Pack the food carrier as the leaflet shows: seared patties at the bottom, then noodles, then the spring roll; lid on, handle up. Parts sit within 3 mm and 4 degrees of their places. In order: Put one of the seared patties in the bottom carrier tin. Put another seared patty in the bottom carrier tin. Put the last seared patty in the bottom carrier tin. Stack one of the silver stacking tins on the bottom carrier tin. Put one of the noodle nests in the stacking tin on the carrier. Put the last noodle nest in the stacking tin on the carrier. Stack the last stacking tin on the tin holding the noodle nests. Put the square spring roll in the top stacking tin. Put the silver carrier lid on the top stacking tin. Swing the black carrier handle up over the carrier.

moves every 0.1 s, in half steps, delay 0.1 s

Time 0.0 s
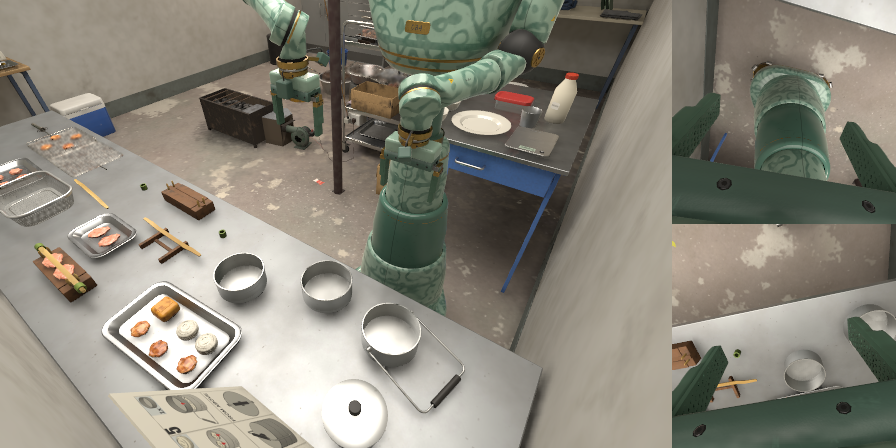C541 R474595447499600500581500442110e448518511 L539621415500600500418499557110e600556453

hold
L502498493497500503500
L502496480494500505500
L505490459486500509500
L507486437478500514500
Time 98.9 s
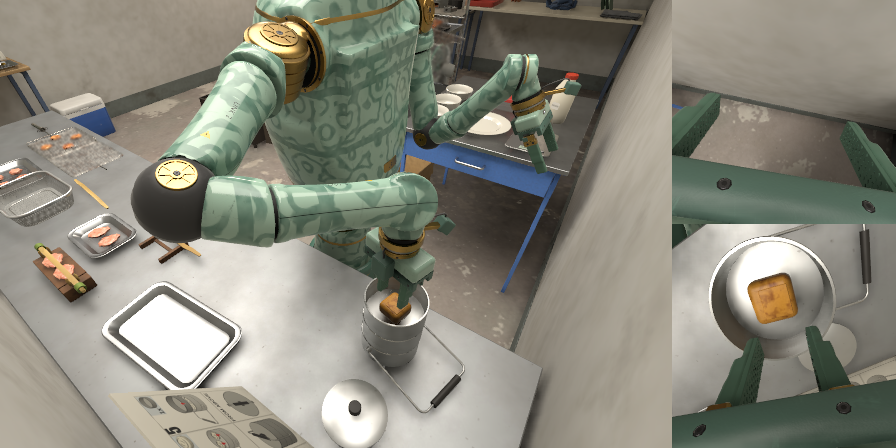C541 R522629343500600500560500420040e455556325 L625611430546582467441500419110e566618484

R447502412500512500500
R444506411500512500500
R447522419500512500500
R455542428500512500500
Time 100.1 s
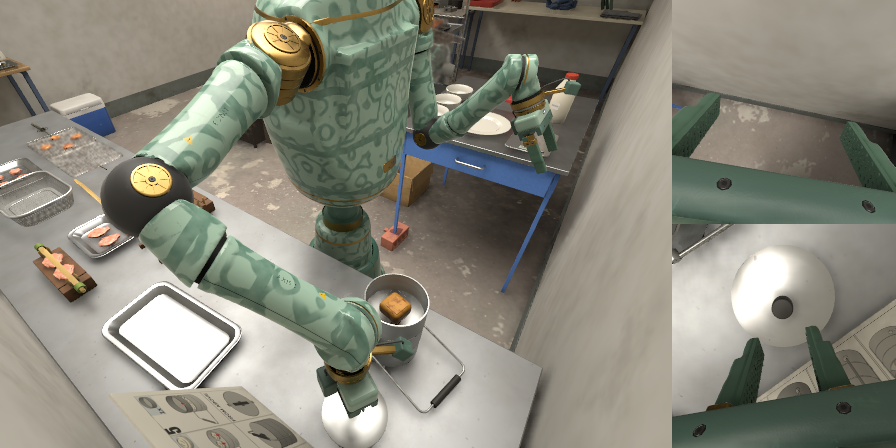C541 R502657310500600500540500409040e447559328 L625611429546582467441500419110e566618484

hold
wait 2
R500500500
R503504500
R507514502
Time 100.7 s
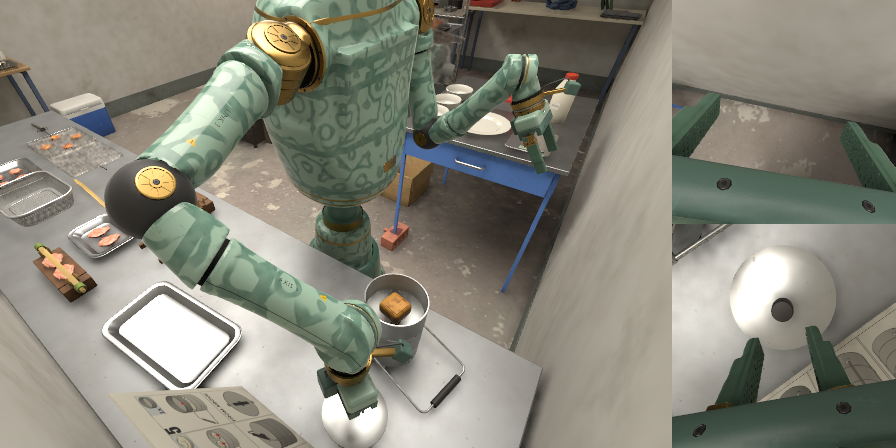C541 R502658310500600500540500408040e447559328 L625611430546582467441500419110e566618484

R512528505
R515542506
R512548505
R507544505
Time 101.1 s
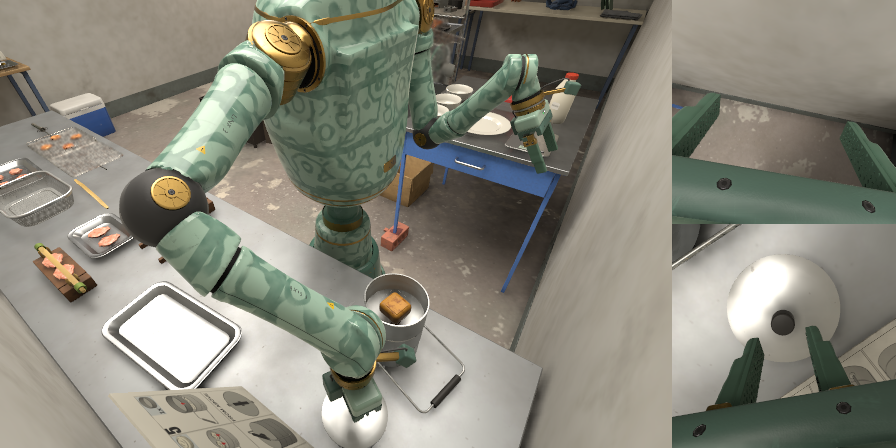C541 R504663311500600501540501408040e451563327 L625611430546582467441500419110e566618484

R501536502
R500526500
R498516501
hold
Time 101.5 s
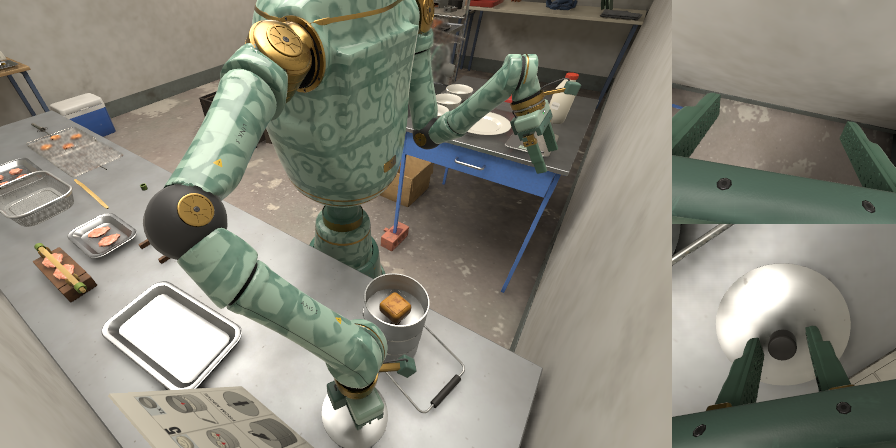C541 R505672311500600501540500408040e455567328 L625611430546582467441500419110e566618484

R500500500
hold
R500500500500500500460
hold
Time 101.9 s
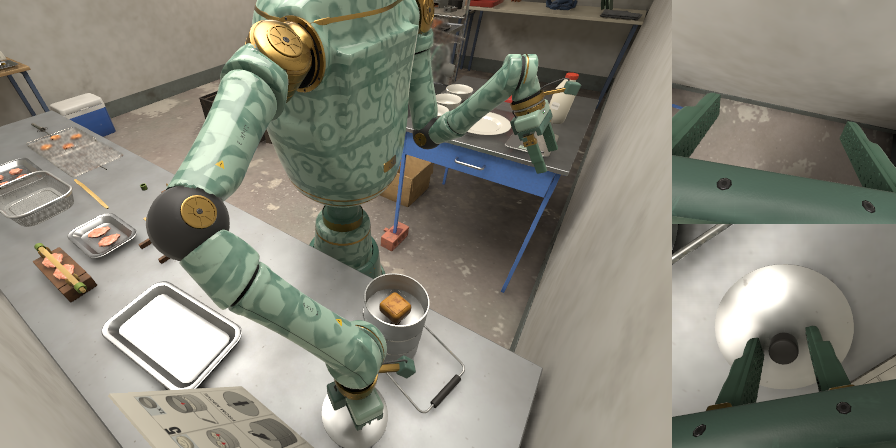C541 R505672312500600500540500408039e455568328 L625611430546582467441500419110e566618484

hold
hold
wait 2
R500484500
R500466500
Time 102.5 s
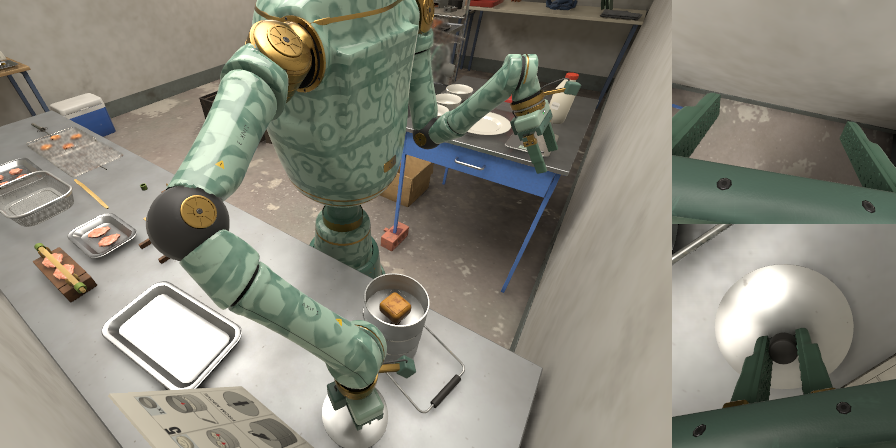C541 R505672312500600500540500408023e455568328 L625611430546582467441500419110e566618484

R500444500
R500430500
R503410503
R504396505
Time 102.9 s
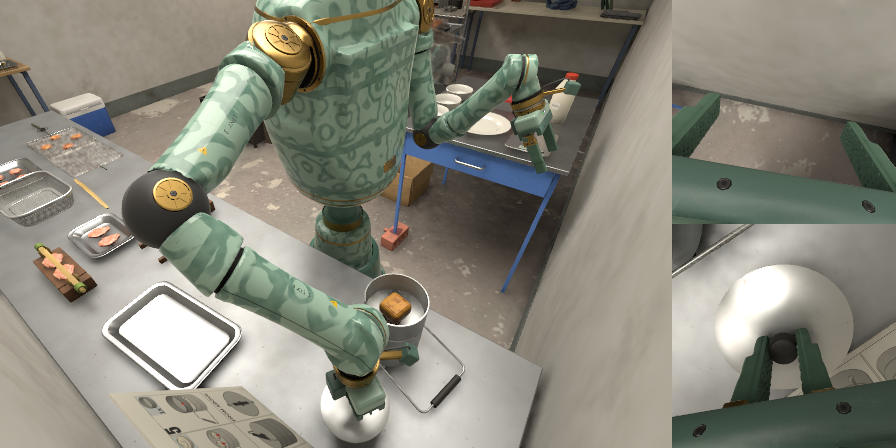C541 R505660311500600500540500408023e451562327 L625611430546582467441500419110e566618484

R509390508
R516392510
R527404516
R538418526498498501500
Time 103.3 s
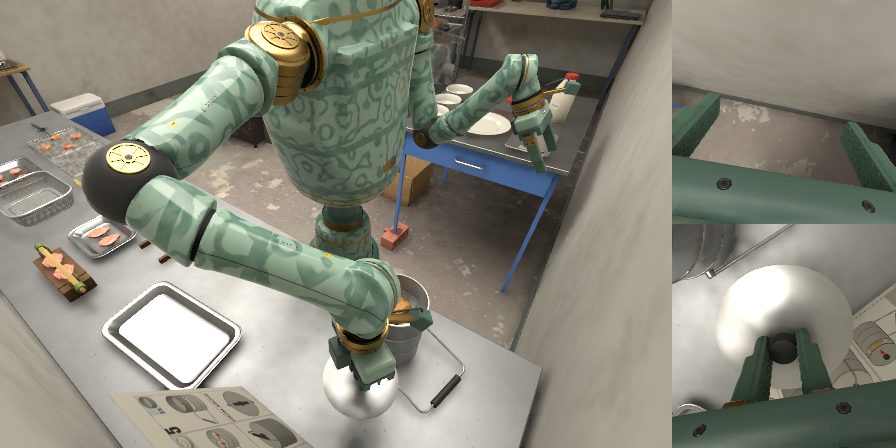C541 R508637313501600500540500408023e444554328 L625611430546582467441500419110e566618484

R555448537
R568474547
R579490554e571514479
R582496557
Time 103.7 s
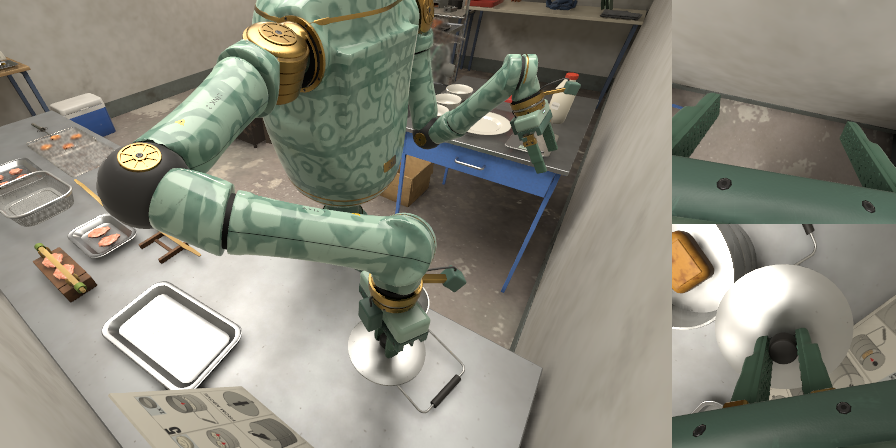C541 R520628321500600499540499408023e449553326 L625611430546582467441500419110e566618484

R567498545
R541498531
R520498514
hold
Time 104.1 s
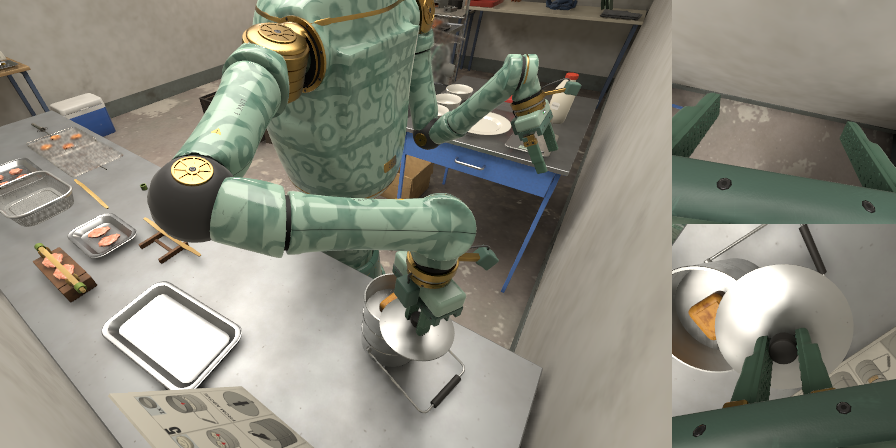C541 R532628330500600499540500408023e462556323 L625611430546582467441500419110e566619484

hold
hold
R495500512
R490502529
R485504547
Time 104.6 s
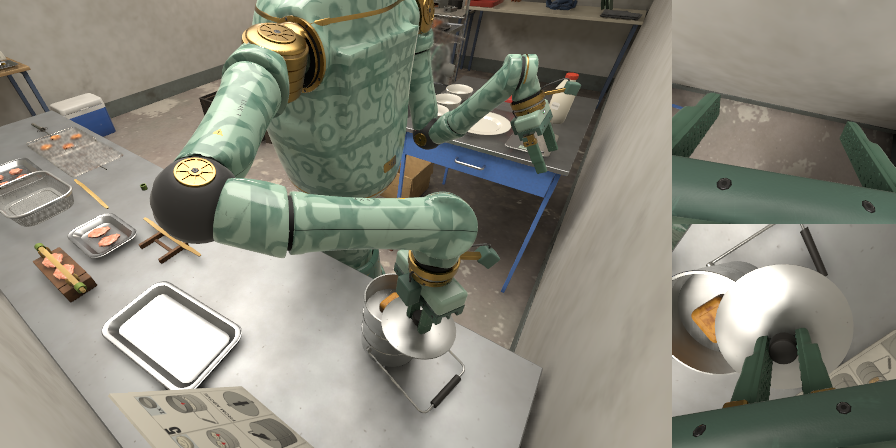C541 R532628331500600500540500408023e462556323 L625611429546582467441500419110e566619484

R482506560
R480508566
R480508564
R485510547503500500500
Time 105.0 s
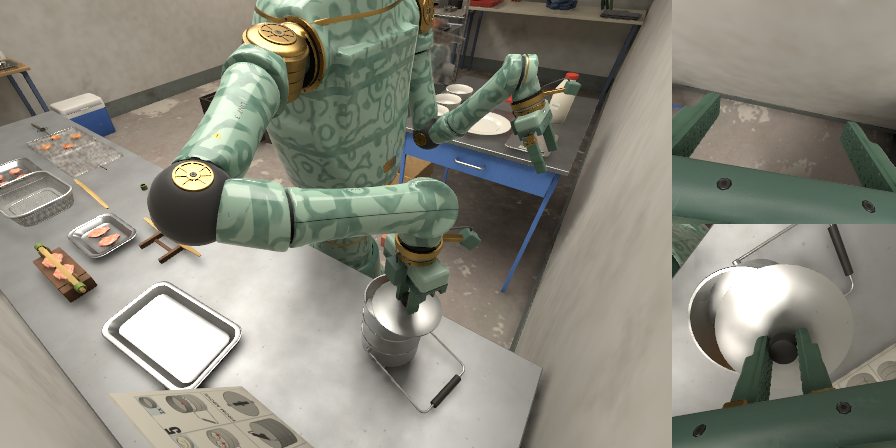C541 R529629342500600499540499408023e461558324 L625611430546582467441500419110e566619484

R490512529
R496516514
R500516506
R501516502
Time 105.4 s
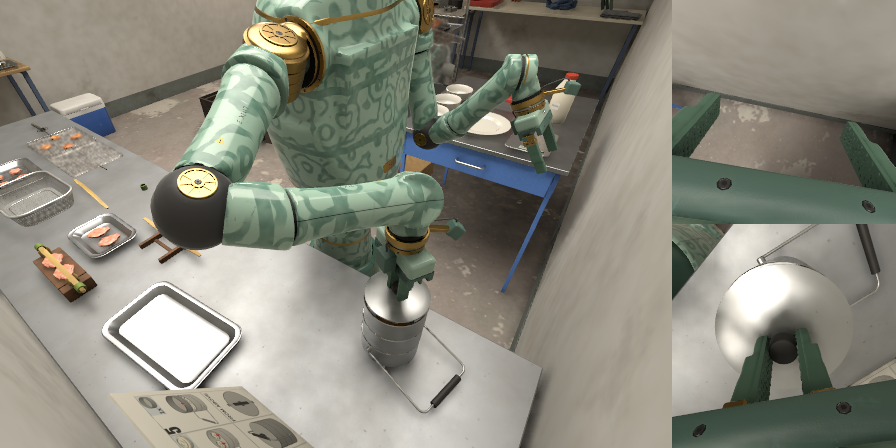C541 R527632349500600500540500408023e461559324 L625611430546582467441500419110e566619484

R500514500
R498508501
hold
hold
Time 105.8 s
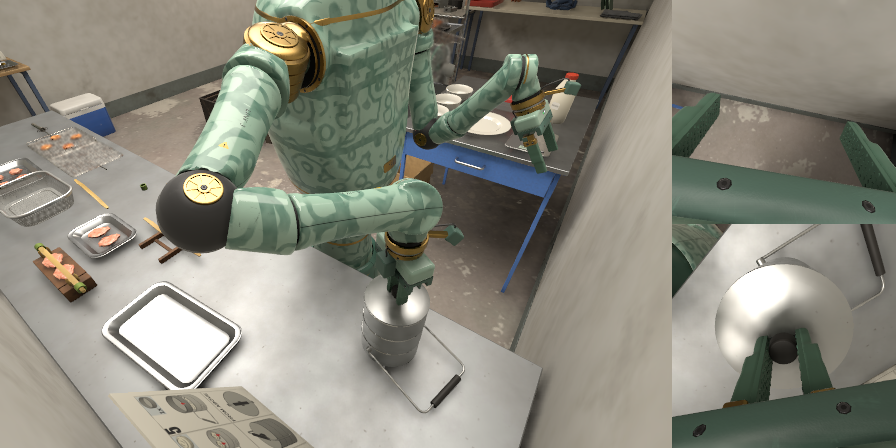C541 R527635349500600501540500408023e462561324 L625611430546582467441500419110e566619484

hold
R500500500498500501514
hold
hold
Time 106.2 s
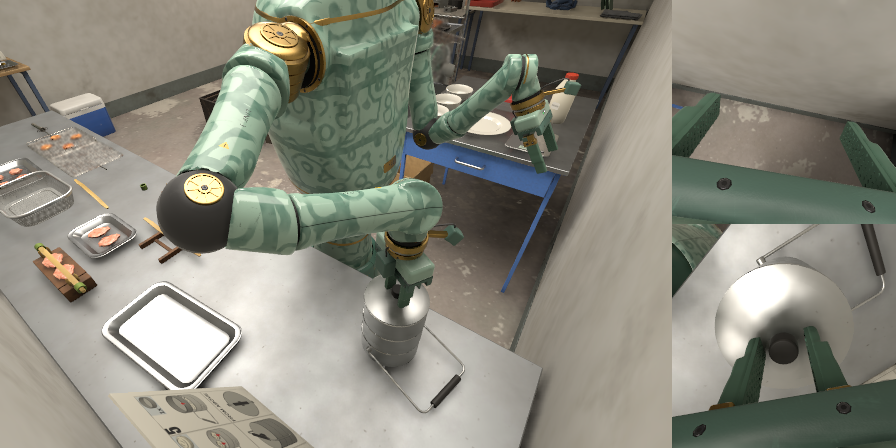C541 R527635349500600500540500408037e462561324 L625611430546582467441500419110e566619484

hold
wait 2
R500484500
R500464500
R499446498
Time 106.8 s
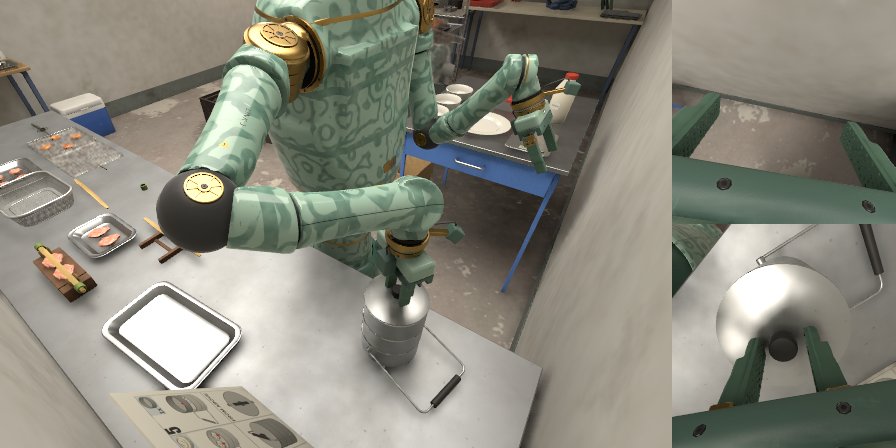C541 R527633349500600500540500408037e462560324 L625611430546582467441500419110e566619484

R503438495500498500500
R514444480500494500500
R531458459500492500489
R548476433500490500500
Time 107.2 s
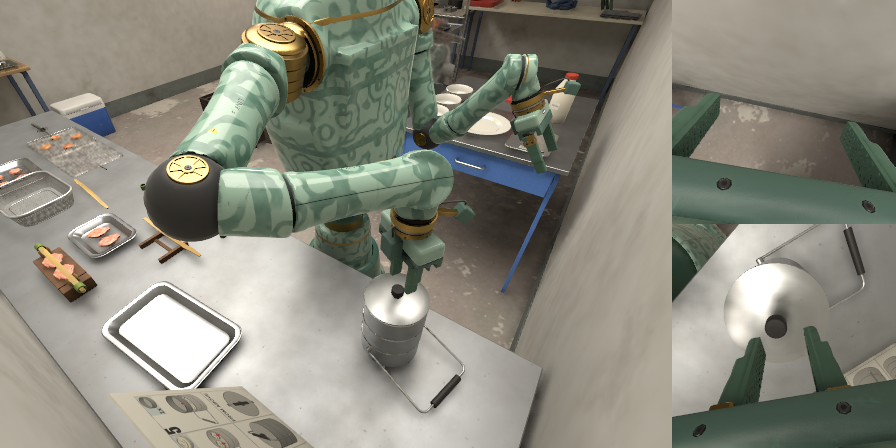C541 R529621346500600500543500410037e461556323 L625611430546582467441500419110e566619484

R559492418500488500500
R561506417500488500500
R556518424500490500500
R548544436499490498500
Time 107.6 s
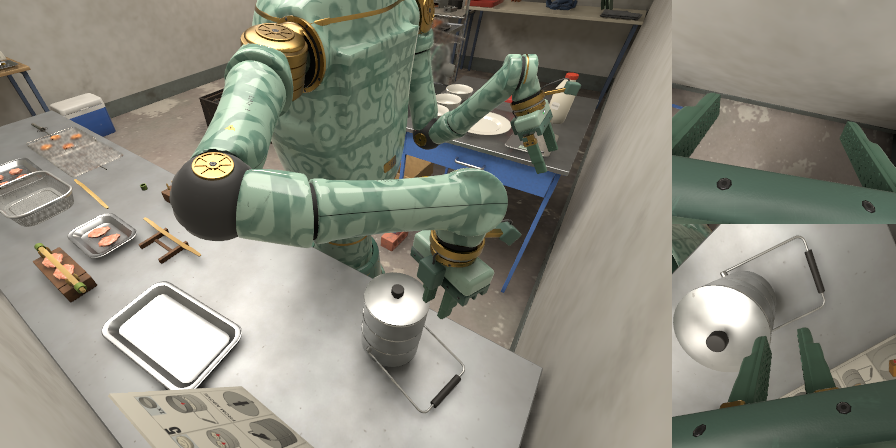C541 R542621328500600501550501414026e471555322 L625611430546582467441500419110e566619484

R537572451499488498500
R524596467499488498500
R516608479499488498500
R508612488499488498500
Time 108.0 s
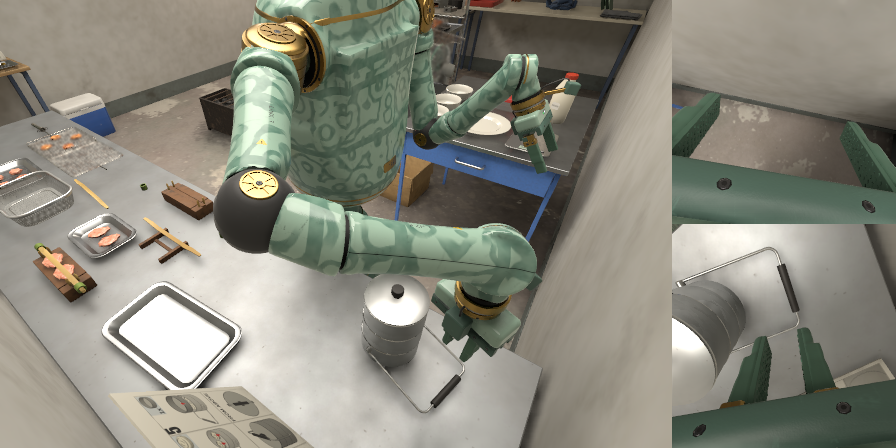C541 R547636320500600501557501418026e478560323 L625611430546582467441500419110e566619484

R505606493499488498500
R502584499499490498500
R500556500499492498500
R498528501
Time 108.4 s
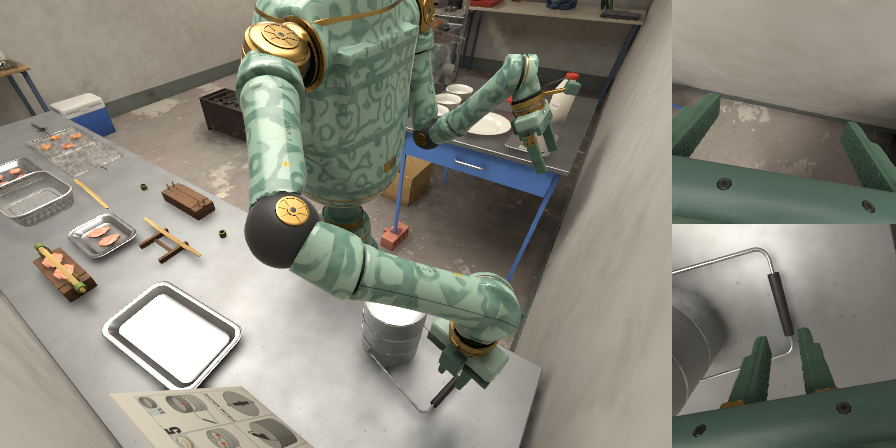C541 R549655319499600501563501422026e483570327 L625611429546582467441500419110e566619484

hold
hold
hold
R493514495
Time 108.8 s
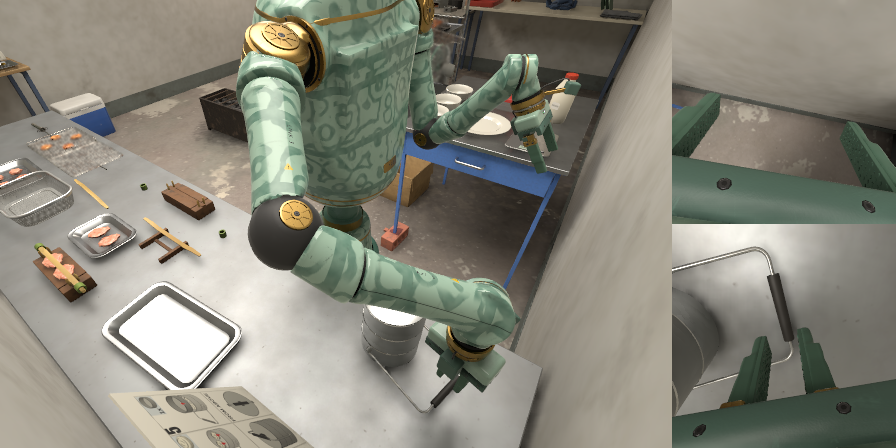C541 R548658319500600500564500423026e484572327 L625611430546582467441500419110e566619484

R487532490
R480550488
R478562487
R485558492
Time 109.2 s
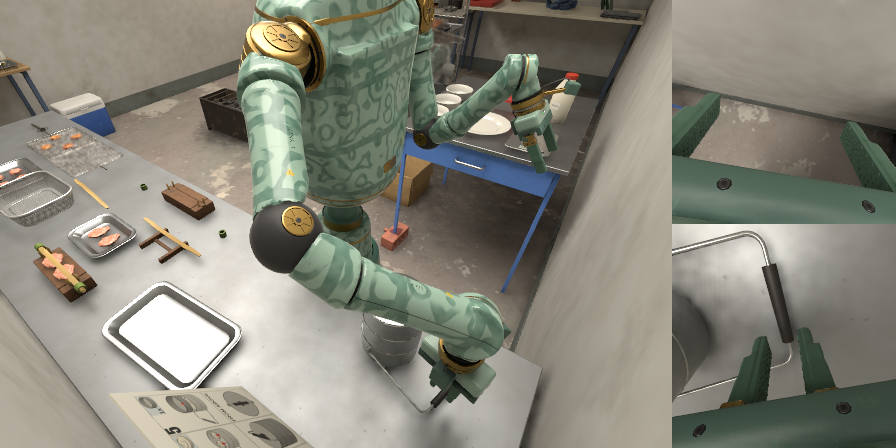C541 R545665317500600501564501423026e484575328 L625611430546582467441500419110e566619484

R495546497
R499532498
R500524500
R498512501
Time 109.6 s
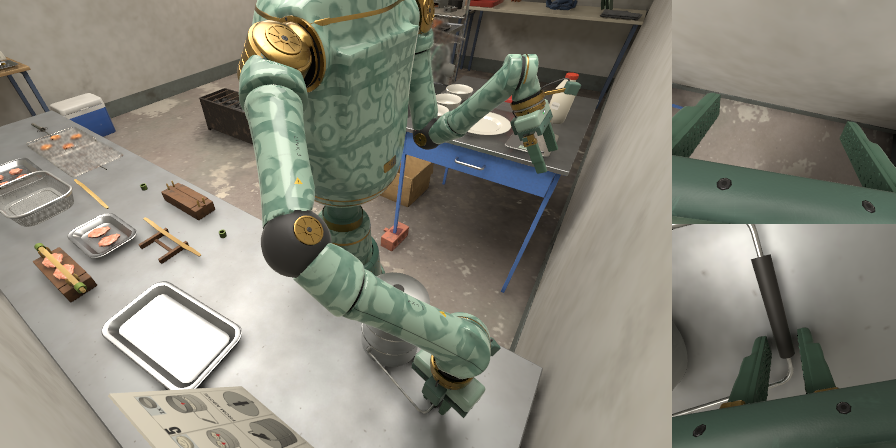C541 R544675316500600501564501423026e486580331 L625611430546582467441500419110e566619484

hold
R498504501500500500497
hold
R498502501500500500497
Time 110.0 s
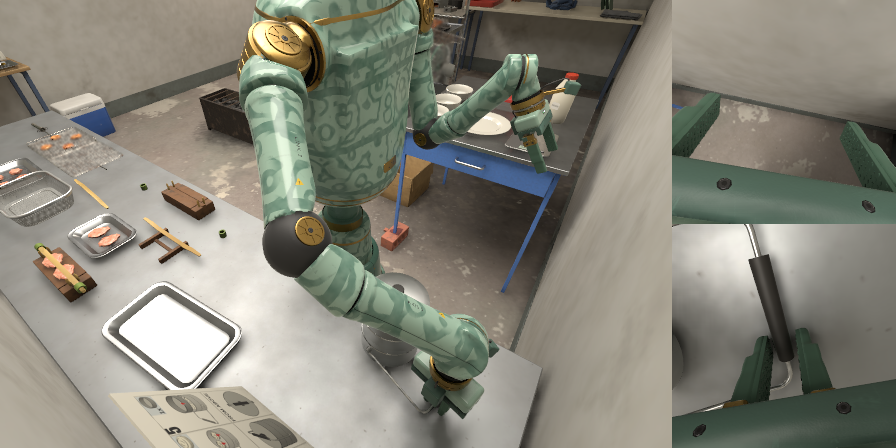C541 R544675316500600500564500423023e486581332 L625611430546582467441500419110e566618484

hold
R497502503501500502497
hold
R498502501500500500497
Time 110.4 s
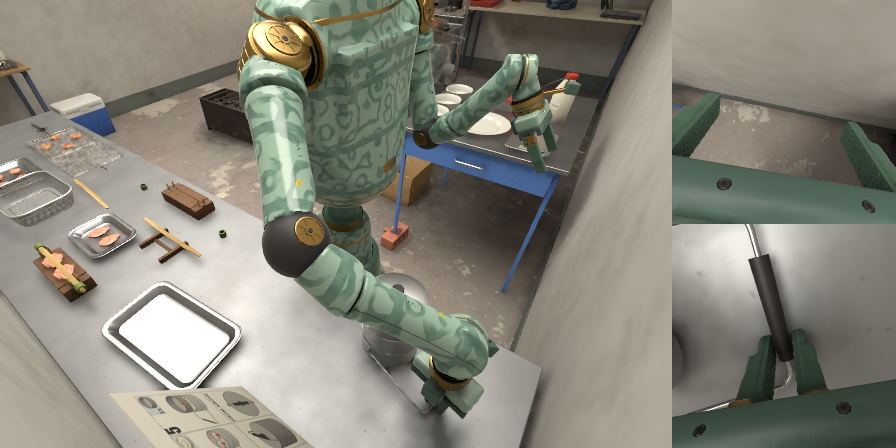C541 R544676316500600500564500423017e486581332 L625611430546582467441500419110e566619484

hold
R500502503501500502497
hold
hold
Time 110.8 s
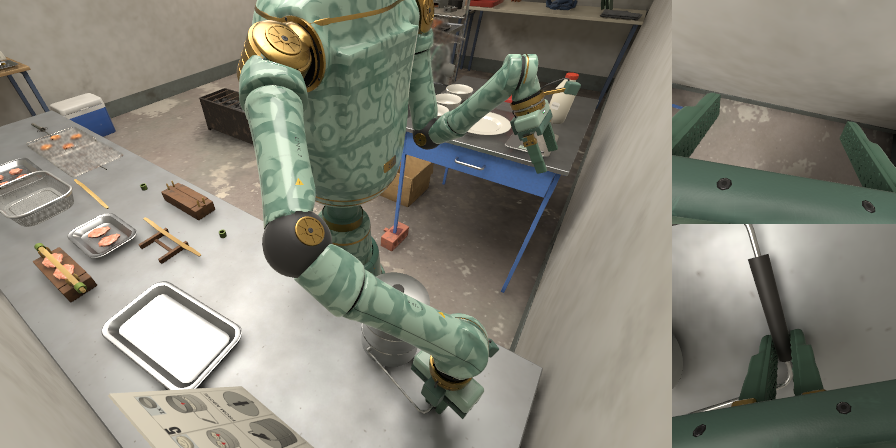C541 R544676316500600499564500423014e486581332 L625611430546582467441500419110e566619484

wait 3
R500490500502500499500
R500474500
R502454499
R500442500
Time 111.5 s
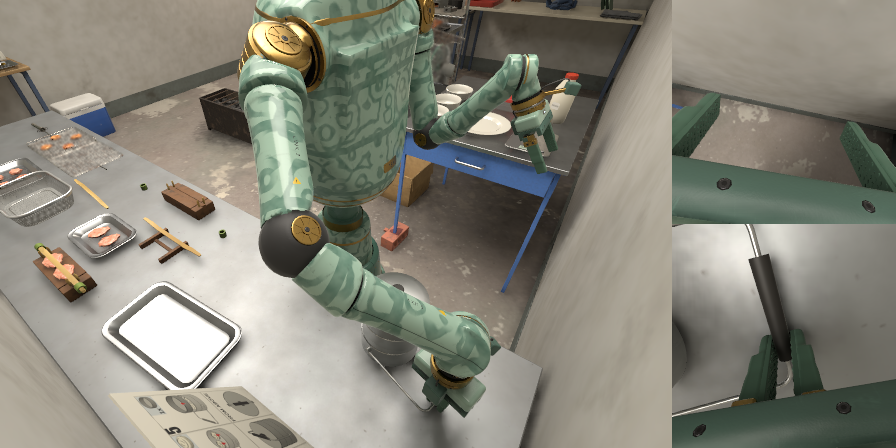C541 R544672315500600500564500423014e485580331 L625611429546582467441500419110e566619484

R498436504
R494436508
R491438511
R486438514
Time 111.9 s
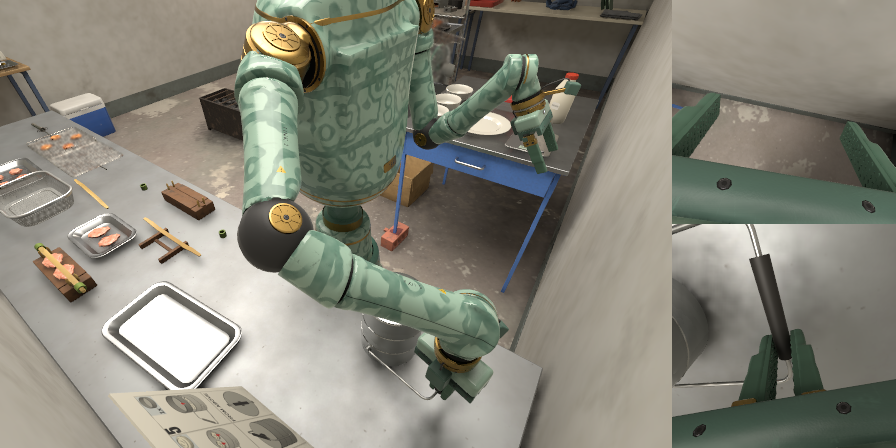C541 R543658317501600500564500423014e479571326 L625611429546582467441500419110e566619484

R484440519
R481444524
R478448526
R475450529
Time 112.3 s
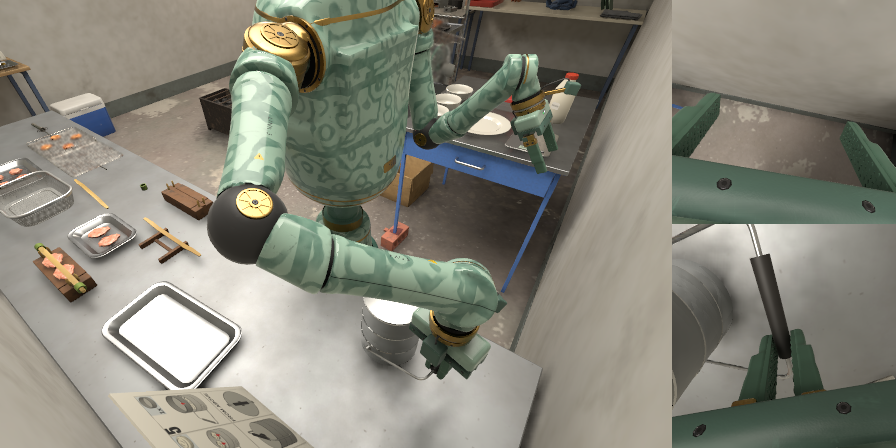C541 R540647320501600500564499423014e474566325 L625611429546582467441500419110e566619484

R472454534501500502500
R468456537
R465462540501500502496
R464466541501500502508
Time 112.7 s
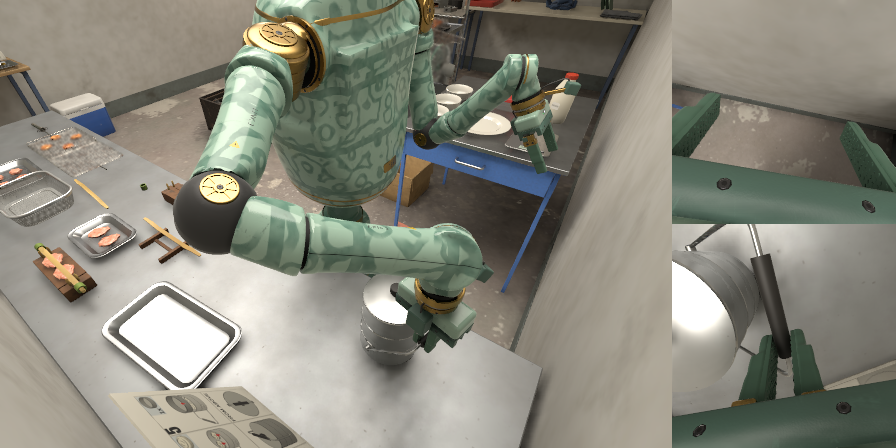C541 R535637327501600500564499423014e467561324 L625611430546582467441500419110e566619484

R462472545
R464478544
R465484540
R470488536
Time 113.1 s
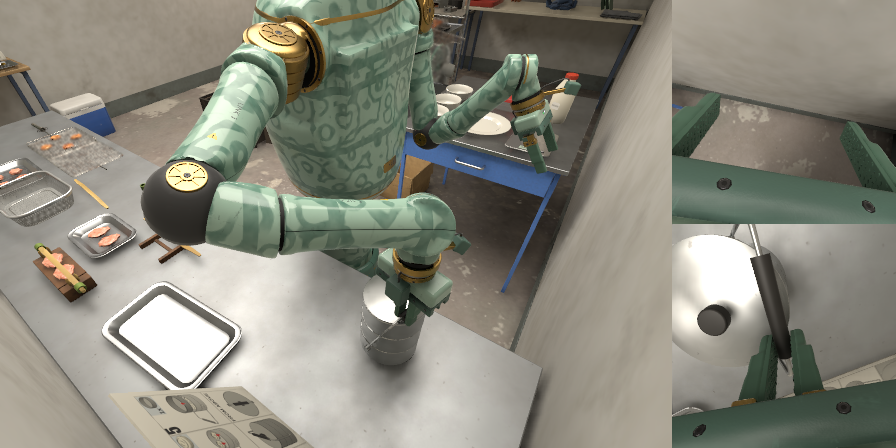C541 R527631336501600500563499423014e459557324 L625611430546582467441500419110e566619484

R476494528
R481496521
R484498519
R487498516
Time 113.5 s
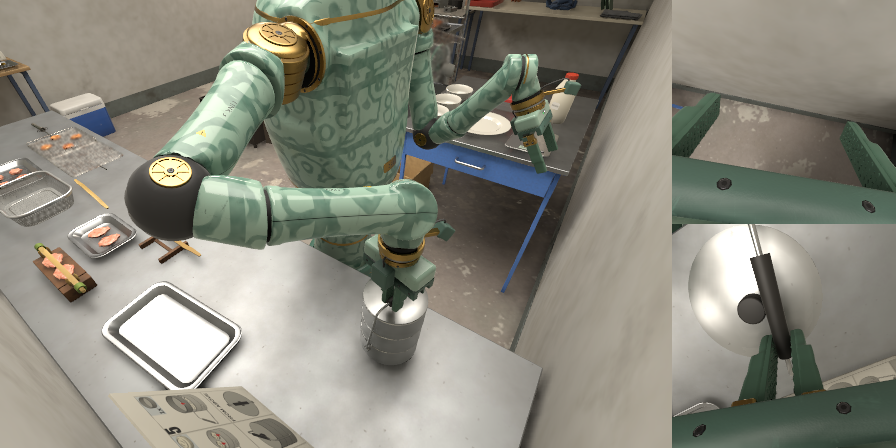C541 R523630342500600500564500423014e455556325 L625611430546582467441500419110e566619484

R492500509
R497500503
hold
hold
R500500500500500500514
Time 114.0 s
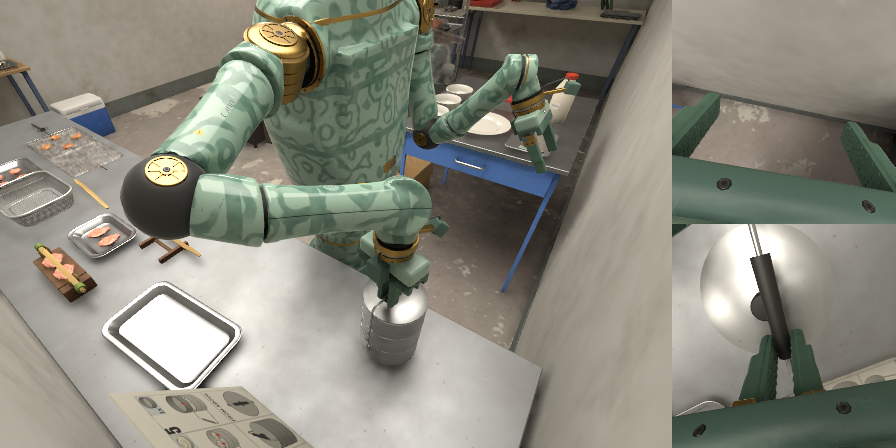C541 R521630343500600500564500423014e454556325 L625611430546582467441500419110e566619484

R500500500500500500512
hold
hold
R498492501
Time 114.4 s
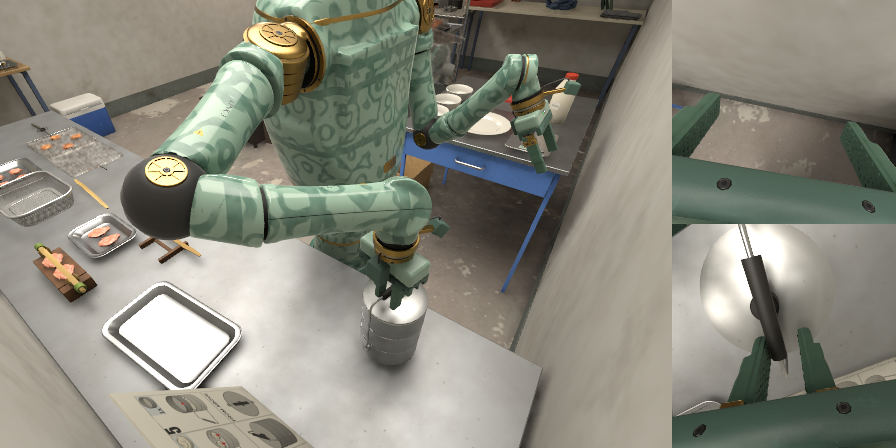C541 R521630343500600501564500423026e454556325 L625611430546582467441500419110e566619484

R498476501
R499454498
R497432497
R488418489
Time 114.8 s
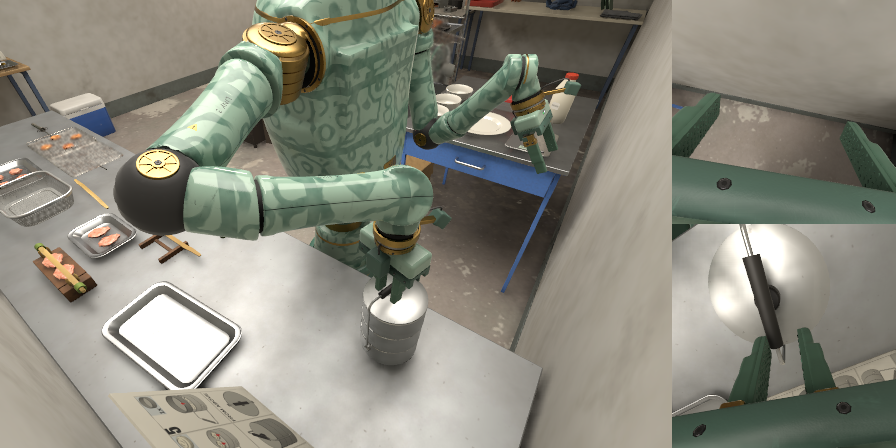C541 R521623343500600500564500423026e453555325 L625611429546582467441500419110e566619484

R472412474
R453422453
R434444438
R423468427
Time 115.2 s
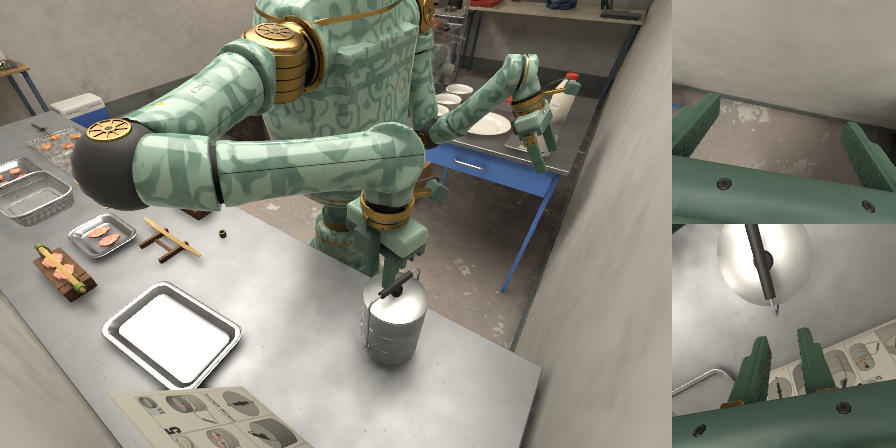C541 R514607336501600500564500423026e444548327 L625611430546582467441500419110e566619484

R419486422
R417496421
R417498421
R420500421e455494533
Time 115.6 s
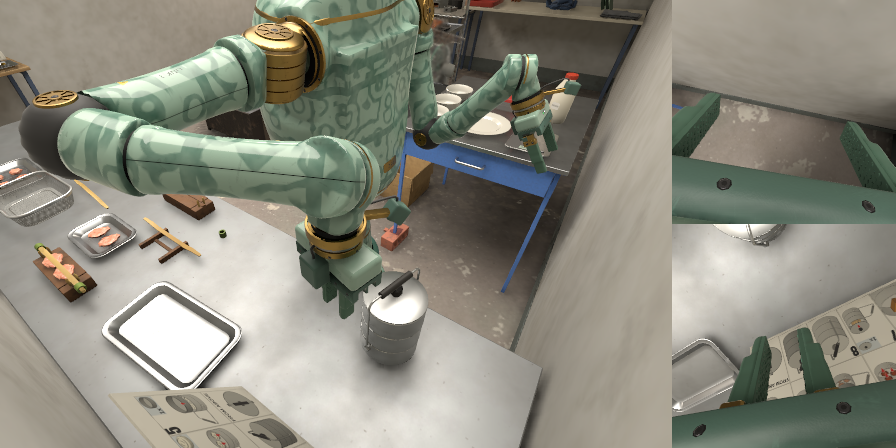C541 R495604318501600501564500423026e426543338 L625611430546582467441500419110e566619484

R420500421e465498530
R432500435
R451500455
R472500474
